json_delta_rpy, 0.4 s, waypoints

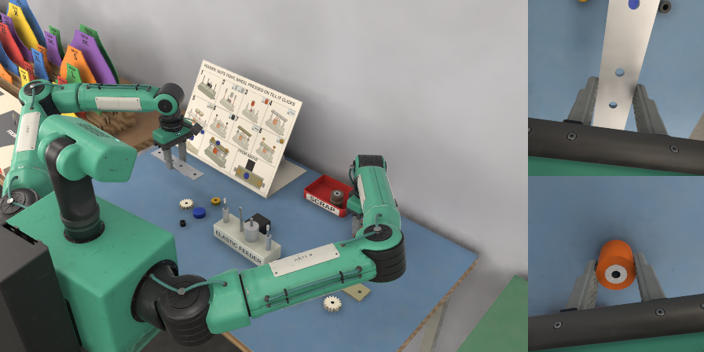R 701 -344 885, 1 0 -100, -99 17 -1, 39. L 530 192 1004, 0 0 -100, -99 17 0, 39. Base. Camera -426 -755 1924, 67 44 -59, 55 -83 0

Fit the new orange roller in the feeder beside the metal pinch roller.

{"right": {"position": {"x": -0.3, "y": 0.0, "z": 14.7}, "grip": 0.31}, "left": {"position": {"x": 0.1, "y": 0.0, "z": 0.2}, "rotation": {"roll": 0.0, "pitch": -0.1, "yaw": 0.0}, "grip": 0.30}, "base": {"forward": 0.1, "left": 0.0, "turn_left": 0.0}}
